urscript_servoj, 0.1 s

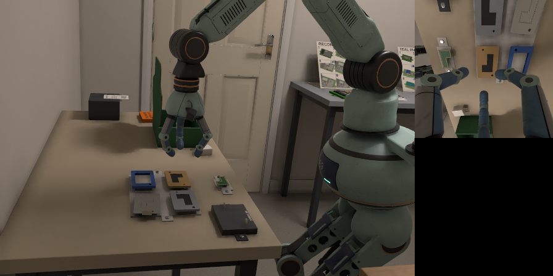R joints -20 33 90 -4 48 44, 497 186 90, 0 0 -100, 93 -37 0, 52, tips 0 -39 145, 27 16 144, -27 16 144. Torso joints 249. Camera 519 1129 439, -8 -95 -32, -100 6 8
servoj([-0.3476, 0.5839, 1.5702, -0.0746, 0.8418, 0.7702])
rq_move(161)
set_thumb([0.000, -0.039, 0.145])
set_index([0.027, 0.016, 0.144])
set_middle([-0.027, 0.016, 0.144])
set_torso([0.249])

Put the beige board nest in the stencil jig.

servoj([-0.3463, 0.5873, 1.5746, -0.0714, 0.8297, 0.7682])
rq_move(129)
set_thumb([0.000, -0.043, 0.146])
set_index([0.037, 0.022, 0.147])
set_middle([-0.037, 0.022, 0.147])
